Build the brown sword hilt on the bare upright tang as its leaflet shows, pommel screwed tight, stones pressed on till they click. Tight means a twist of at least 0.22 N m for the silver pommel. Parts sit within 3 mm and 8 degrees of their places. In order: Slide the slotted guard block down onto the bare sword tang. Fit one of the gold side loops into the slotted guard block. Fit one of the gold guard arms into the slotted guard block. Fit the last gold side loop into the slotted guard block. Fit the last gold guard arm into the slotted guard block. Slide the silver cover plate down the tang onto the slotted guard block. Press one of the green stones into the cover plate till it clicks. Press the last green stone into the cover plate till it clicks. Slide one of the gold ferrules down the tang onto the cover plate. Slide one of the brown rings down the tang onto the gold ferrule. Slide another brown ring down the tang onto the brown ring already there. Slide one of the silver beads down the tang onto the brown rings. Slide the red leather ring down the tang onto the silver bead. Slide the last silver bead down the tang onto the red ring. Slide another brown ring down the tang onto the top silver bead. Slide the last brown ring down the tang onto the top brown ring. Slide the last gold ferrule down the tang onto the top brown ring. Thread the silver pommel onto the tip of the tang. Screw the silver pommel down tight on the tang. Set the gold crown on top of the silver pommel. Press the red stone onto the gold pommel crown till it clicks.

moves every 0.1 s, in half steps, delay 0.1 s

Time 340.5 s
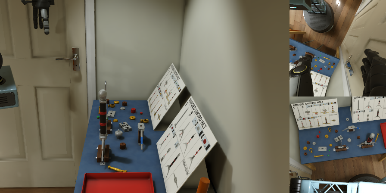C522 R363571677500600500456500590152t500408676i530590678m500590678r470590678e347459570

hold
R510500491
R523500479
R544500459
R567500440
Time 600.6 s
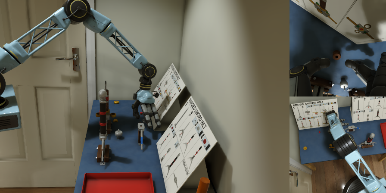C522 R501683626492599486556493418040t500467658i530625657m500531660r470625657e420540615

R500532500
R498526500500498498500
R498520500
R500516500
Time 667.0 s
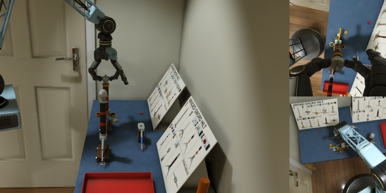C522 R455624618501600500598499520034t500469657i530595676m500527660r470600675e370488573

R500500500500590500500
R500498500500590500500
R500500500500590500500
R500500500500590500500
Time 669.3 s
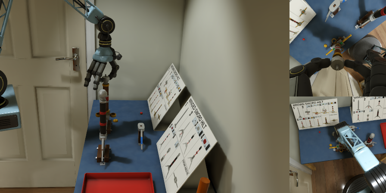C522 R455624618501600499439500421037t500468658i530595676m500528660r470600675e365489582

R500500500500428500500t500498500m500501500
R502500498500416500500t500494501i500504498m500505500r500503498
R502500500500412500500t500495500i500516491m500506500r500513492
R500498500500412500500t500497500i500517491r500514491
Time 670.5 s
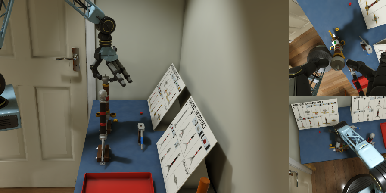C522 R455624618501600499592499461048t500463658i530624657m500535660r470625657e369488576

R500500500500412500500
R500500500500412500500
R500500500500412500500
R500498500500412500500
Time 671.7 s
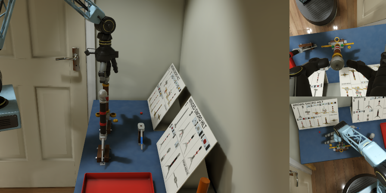C522 R455624618501600500502500600048t500463658i530625657m500535660r470625657e372488569

R498500500500412500500
R498500500498412500500
R500500500498412500500
R500500500500412500500
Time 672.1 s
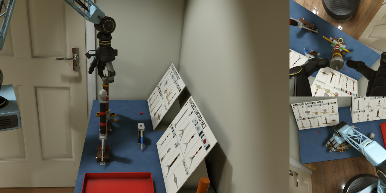C522 R455624618501600499441501581048t500463658i530625657m500535660r470625657e374488567

R500500498500412500500
R500500498500412500500
R500500500500412500500
R500500500500418500500
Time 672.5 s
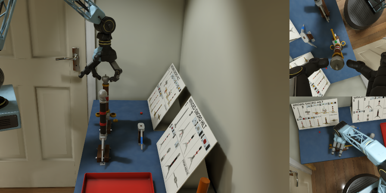C522 R455624618501600500404501529048t500463658i530625657m500535660r470625657e375489565

R500500498498430500500
R500500500498450500500
R500500500500476500500
hold
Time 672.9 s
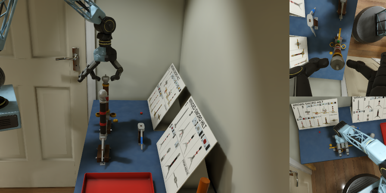C522 R455624618501600499401501486048t500463658i530625657m500535660r470625657e376489563

hold
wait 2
Rt500501500m500499500
Rt500504500m500495500
hold
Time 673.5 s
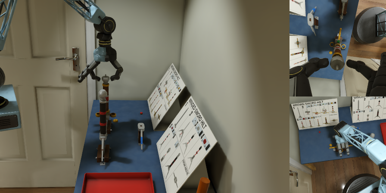C522 R455624618501600500401501484047t500463658i530625657m500534660r470625657e376489563

Rt500504500m500495500
Rt500504500m500495500
Rt500506500m500495500
Rt500501500m500495500
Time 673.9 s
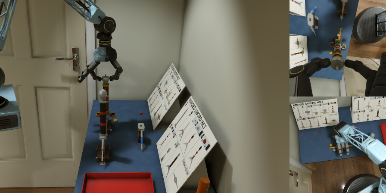C522 R455624618501600500401501484037t500468658i530625657m500528660r470625657e376489563

Rt500502499i500499501m500496498
Rt500507497i500494505m500488495r500497503
Rt500512494i500493506m500481490r500493506
R500500500500502500500t500514494i500493506m500479489r500493506
R500498500500524500500t500515494i500492506m500478489r500492506
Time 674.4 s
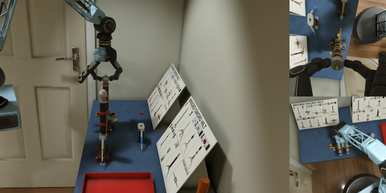C522 R455624618501600500401501484034t500469658i530620660m500526660r470622659e376489563

R500498500500550502500i500492506r500492506
R500498500502572502500i500492506r500492506
R500498500502582500500i500492505r500492505
R500498500500588500500i500492505r500492505
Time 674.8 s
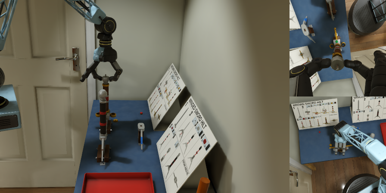C522 R455624618500600500403500523033t500470657i530611668m500526660r470612667e376489564

R500498500500590500500i500493504r500493504
R498498502500590500500i500493504r500492504
R498498502500588500500
R500498500500588500500i500495503r500494503
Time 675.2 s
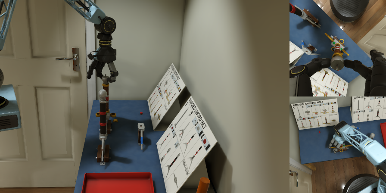C522 R455624618501600500437500577033t500470657i530602673m500526660r470602673e374489566

R500498500500588500500i500496502r500494503
R500498502500588500500
R500498502500590500500
R500498502500590500500
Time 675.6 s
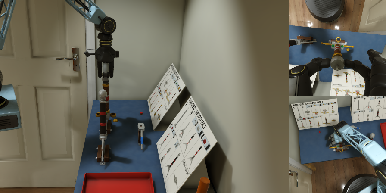C522 R455624618501600500496500600033t500470657i530598675m500526660r470596676e373489568

R500498502500588500500i500499500r500499500
R500498500500588500500
R500498500500588500500
R500498502500588500500i500498501
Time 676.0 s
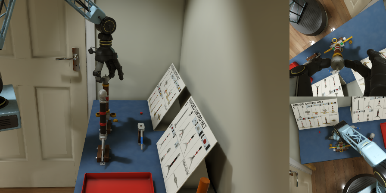C522 R455624618500600500557500582033t500470657i530596676m500526660r470595676e372489570

R500498502500590500500
R500498500500590500500
R500498500500588500500
R500498500500588500500
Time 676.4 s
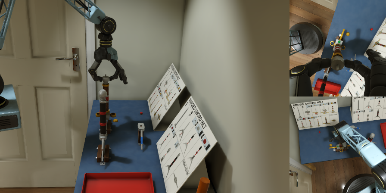C522 R455624618500600500595500530033t500470657i530595677m500526660r470595676e371489573

R500498500500590500500e489500517
R500498500500590500500
R500498500500588500500
R500498500500588500500
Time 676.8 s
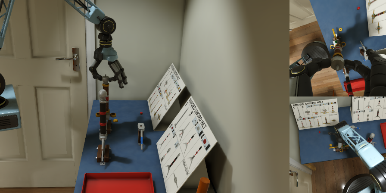C522 R455624618500600500594500466033t500470657i530594677m500526660r470595676e369489575

R500498500500588500500
R500498500500590500500
R500498500500590500500
R500498500500588500500
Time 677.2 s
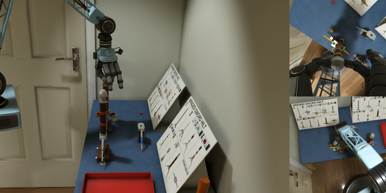C522 R455624618500600500561500421033t500470658i530594677m500526660r470595676e368489577

R500498500500588500500
R500498500500588502500
R500498500500588502500
R500498500500580500500
